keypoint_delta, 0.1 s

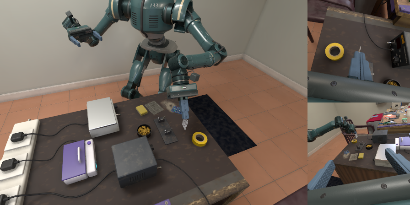R -318 308 800, 70 17 -70, -71 0 -71, 110. L 132 443 416, 15 70 -70, -97 -4 -24, 0. Camera 574, 2 67 74, 100 -2 0

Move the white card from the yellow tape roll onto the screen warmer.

R500500500 L462497513462499501462504497
